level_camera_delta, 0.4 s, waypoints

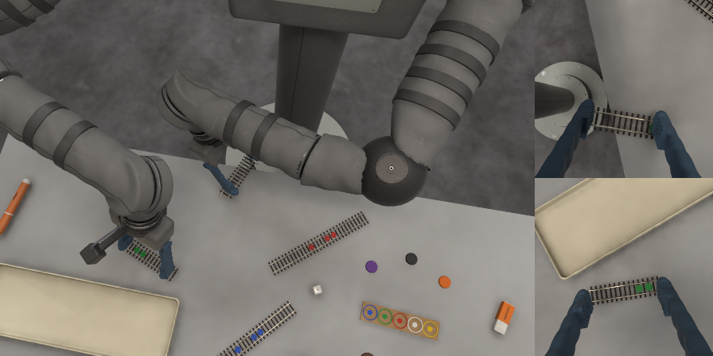R -226 781 74, -19 93 -31, -84 0 54, 84. L -47 817 256, 31 93 -20, -53 0 -85, 76. Camera 838, 1 96 28, 100 -1 0

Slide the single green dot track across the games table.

R496527491 L502488503501504500490
